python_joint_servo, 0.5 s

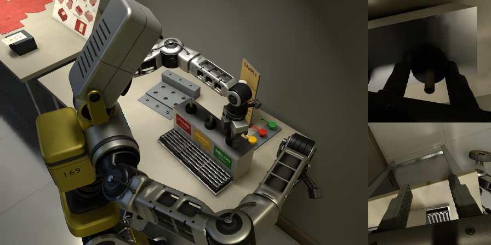R joints 124 60 -121 96 -74 87 -76, 449 -340 244, 0 0 -100, -96 -29 0, 50. L joints 95 3 -98 73 98 -85 -118, 465 -43 170, -1 0 -100, -13 -99 0, 43. Torso joints 403. Base. Camera -2 -694 1062, 28 64 -72, 92 -40 0
right.servo_j([2.161, 1.044, -2.116, 1.669, -1.292, 1.527, -1.331])
right.gripper.move(0.050)
left.servo_j([1.667, 0.052, -1.705, 1.273, 1.710, -1.483, -2.062])
left.gripper.move(0.043)
torso.move(0.403)
base.move(0.000, 0.000, 0.000)

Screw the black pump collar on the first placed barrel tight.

right.servo_j([2.159, 1.045, -2.117, 1.671, -1.294, 1.524, -1.330])
left.servo_j([1.655, 0.054, -1.693, 1.273, 1.687, -1.489, -2.378])
left.gripper.move(0.054)
torso.move(0.405)
